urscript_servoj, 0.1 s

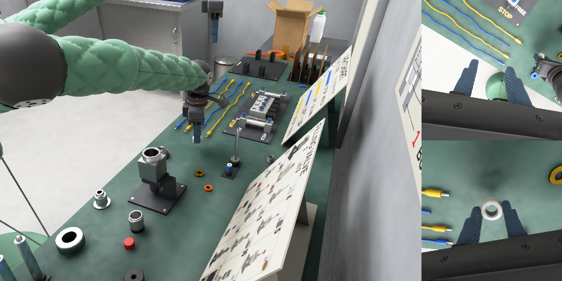R joints 113 6 -119 83 -63 68 -114, 813 155 840, 1 0 -100, 0 -100 0, 33. L joints 123 46 -109 82 111 -98 33, 853 373 1102, 0 0 -100, 0 -100 0, 42. Torso joints 477. Camera 871 -671 1378, -1 83 -56, 100 4 3
servoj([1.9736, 0.1034, -2.0775, 1.4483, -1.1030, 1.1896, -1.9872]) # right
rq_move(179) # right
servoj([2.1499, 0.8111, -1.9067, 1.4359, 1.9333, -1.7162, 0.5838]) # left
rq_move(158) # left
set_torso([0.477])

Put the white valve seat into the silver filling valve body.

servoj([2.0272, 0.1700, -2.0742, 1.5290, -1.0812, 1.2068, -1.9880]) # right
rq_move(255) # right
servoj([2.1486, 0.8115, -1.9071, 1.4363, 1.9326, -1.7148, 0.5835]) # left
set_torso([0.478])
